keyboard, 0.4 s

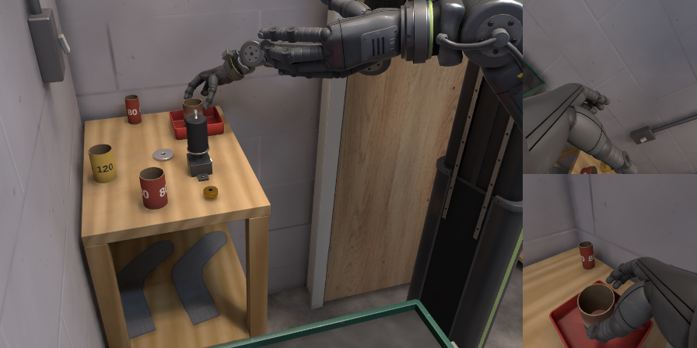R -168 538 1198, -47 76 -45, -68 0 73, 62, tips 12 2 105, 20 76 105, 5 77 105, -8 34 54, -18 33 49. L 43 149 560, -67 -2 74, 72 -28 64, 81, tips 13 10 103, 18 -89 104, 3 -89 105, -11 -90 102, -24 -88 86. Base. Camera 1474, 0 54 84, 100 0 0

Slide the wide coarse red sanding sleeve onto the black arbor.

R> d3 r67 s22 i2 q4 l1
